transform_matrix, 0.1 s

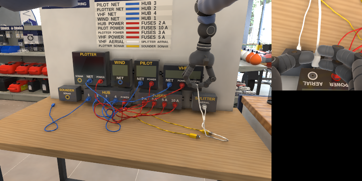R 851 -573 166, 9 8 -99, -14 99 7, 7, tips 0 -17 158, 15 10 159, -15 15 160. Base. Camera -102 -538 413, 93 26 -28, 27 -96 0
matrix: -0.986 -0.141 0.086 0.851 -0.134 0.987 0.083 -0.573 -0.097 0.071 -0.993 0.166; gripper: 0.007; thumb: 0.000 -0.017 0.158; index: 0.015 0.010 0.159; middle: -0.015 0.015 0.160
base: 0.000 0.000 0.000

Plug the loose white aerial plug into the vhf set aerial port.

matrix: -0.988 -0.123 0.097 0.872 -0.117 0.991 0.072 -0.571 -0.105 0.060 -0.993 0.153; gripper: 0.000; thumb: 0.000 0.006 0.143; index: 0.015 -0.006 0.149; middle: -0.015 -0.006 0.149
base: 0.000 0.000 0.001
